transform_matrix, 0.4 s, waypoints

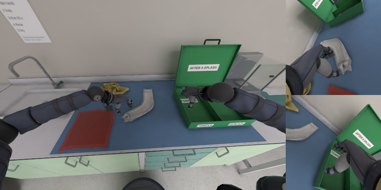R 488 -297 1075, 14 -1 -99, 99 -4 14, 80, tips 15 -1 124, 21 94 125, 3 94 125, -13 95 122, -28 96 107. L 526 68 995, 4 -6 -100, -51 86 -7, 59, tips 15 -10 125, 21 -84 126, 4 -84 125, -12 -84 122, -28 -86 110. Base. Head -6 43. Camera 132 -8 1477, 73 -7 -68, -10 -100 0
right matrix: 0.043 0.989 0.141 0.488 0.999 -0.042 -0.010 -0.297 -0.004 0.141 -0.990 1.075; gripper: 0.080; thumb: 0.015 -0.001 0.124; index: 0.021 0.094 0.125; middle: 0.003 0.094 0.125; ring: -0.013 0.095 0.122; little: -0.028 0.096 0.107
left matrix: -0.862 -0.506 0.038 0.526 -0.507 0.859 -0.064 0.068 0.000 -0.075 -0.997 0.995; gripper: 0.059; thumb: 0.015 -0.010 0.125; index: 0.021 -0.084 0.126; middle: 0.004 -0.084 0.125; ring: -0.012 -0.084 0.122; little: -0.028 -0.086 0.110
base: 0.000 0.000 0.000
head: -0.099 0.750

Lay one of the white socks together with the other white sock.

right matrix: 0.043 0.990 0.137 0.489 0.999 -0.042 -0.010 -0.297 -0.004 0.137 -0.991 1.075; index: 0.021 0.095 0.125; middle: 0.004 0.095 0.125; little: -0.027 0.096 0.107
left matrix: -0.862 -0.506 0.038 0.528 -0.508 0.859 -0.065 0.066 0.001 -0.075 -0.997 0.986; gripper: 0.062; thumb: 0.015 -0.008 0.125; index: 0.021 -0.086 0.126; middle: 0.004 -0.086 0.125; ring: -0.012 -0.086 0.122; little: -0.028 -0.088 0.110
